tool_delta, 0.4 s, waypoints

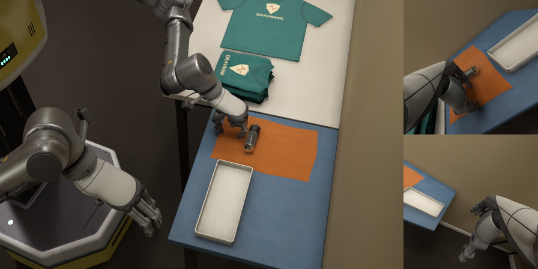R -147 809 420, 0 100 0, 91 0 -40, 104, tips 9 -10 133, 25 112 135, 7 113 135, -11 113 131. L 80 1060 794, 0 100 0, -96 1 30, 23, tips 14 -23 134, 16 -79 135, 7 -47 80, -11 -44 71. Camera 1876, 0 80 60, 100 0 0

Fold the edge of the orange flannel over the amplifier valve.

R500501500500500500500 L499497502500500500494t501496500i500504500m500500500r500500500
